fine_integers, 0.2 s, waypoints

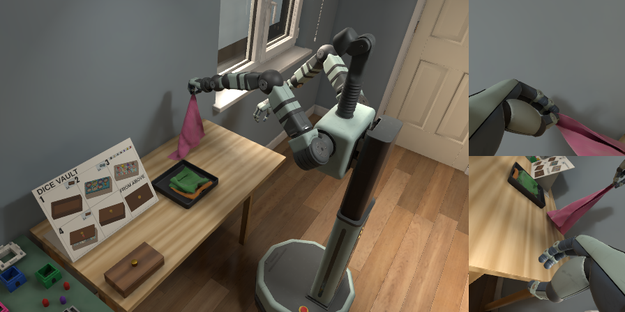R 521 -229 122, 6 14 -99, 51 85 15, 29, tips 12 18 104, 20 60 105, 5 60 105, -8 34 56. L 732 69 323, 41 -5 -91, -90 11 -41, 0, tips 14 -37 103, 19 -45 105, 6 -44 104, -9 -36 47. Base. Camera -263 1276 1194, 41 -67 -62, -82 -57 8
52060,-22920,12231,8346,29976,2411,2939,1242,1836,10446,1973,6027,10521,537,6041,10545,-830,3394,5561,73207,6924,32310,-18763,21088,-4584,0,1358,-3670,10265,1910,-4509,10457,556,-4428,10429,-866,-3639,4723,0,0,0

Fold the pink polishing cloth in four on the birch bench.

52033,-22928,12254,8347,29975,2413,2999,1229,1736,10489,1976,6021,10523,534,6047,10541,-829,3415,5526,73052,5193,32537,-18240,21635,-4684,0,1438,-4745,9831,1800,-3950,10210,511,-3825,10106,-868,-3641,4716,4,0,0
